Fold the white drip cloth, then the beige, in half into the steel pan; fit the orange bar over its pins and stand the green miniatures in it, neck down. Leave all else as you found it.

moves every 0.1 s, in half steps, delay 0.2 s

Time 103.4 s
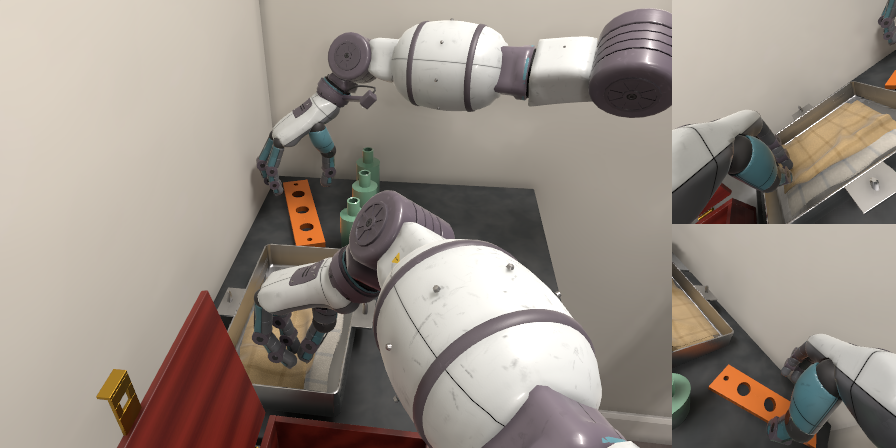C535 R479638489499600500402499482073t521511653i530605655m506605654e605572449 L485639384492600502597508477000t521452654i530433655m506433655e550576266

L518440489497504488500t500511500i500489500m500489501
L509460496t500511499i500490499m500489500
L506486498t500509500i500491500m500491500
Lt500506500i500495500
Lm500498500
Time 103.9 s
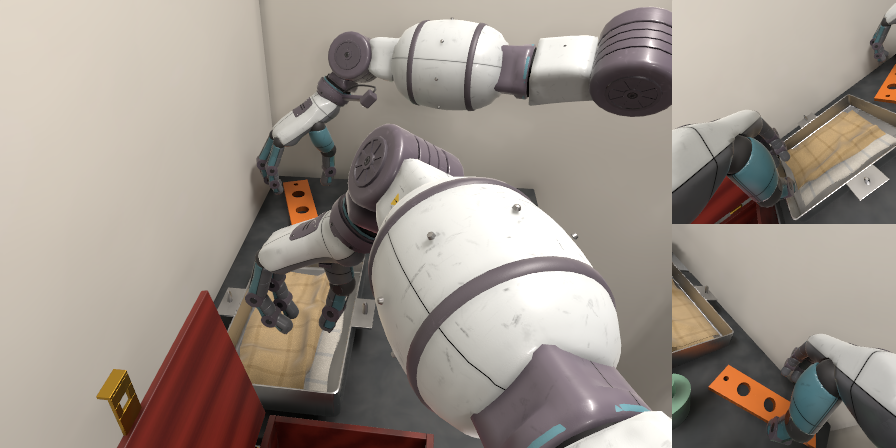C535 R480638489499600500402499482073t521511653i530605655m506605654e605572449 L489624382499600501596501474032t521468653i530415655m506415655e547568262

hold
R500502500
R498516499 L503494497505502497500t500504500i500496500m500496500
R496532499 L507488494513502494500t500507500i500493500m500493500
R494542500 L512480491523502492500t500510500i500490500m500490500
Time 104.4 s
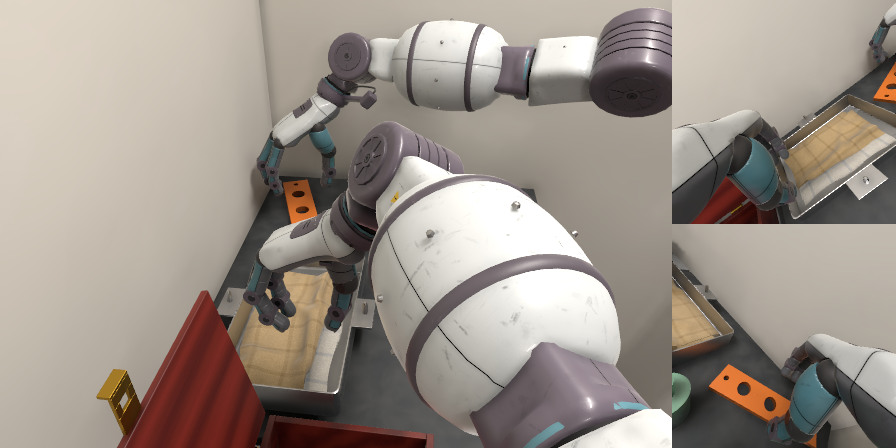C535 R479640490499600500402499482073t521511653i530605655m506605654e604572448 L490623382500600502596500473042t521473653i530411655m506411655e547568261

R494542502 L520474489530504490500
R494536502 L521468486534504489500
R498530499e473472484 L522466488536504486500
R500522500e485484490 L522468488536504486500e523508438
R502520501e490490492 L522472488534504487500
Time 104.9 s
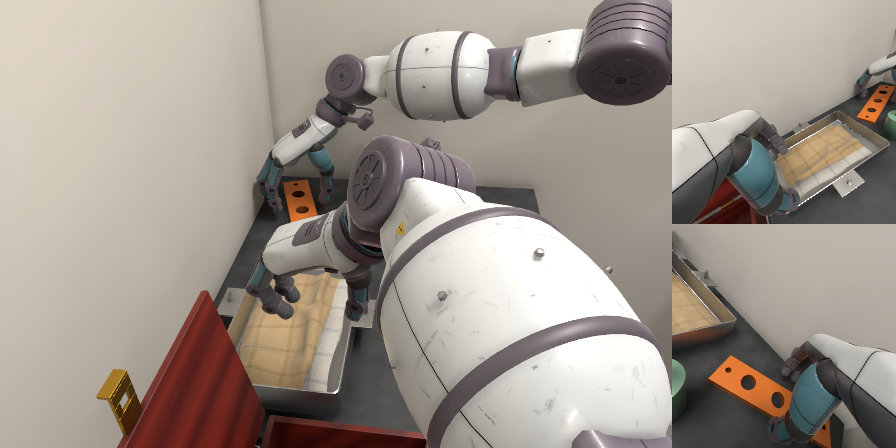C535 R478649489499600499402499482073t521511653i530605655m506605654e596563443 L494616380510596527595499470061t521482653i530401655m506401655e552571247

R498506501501500502500e492490494 L513480493523504492500
Re499494498
hold
L501502502
R500502500 L501500502
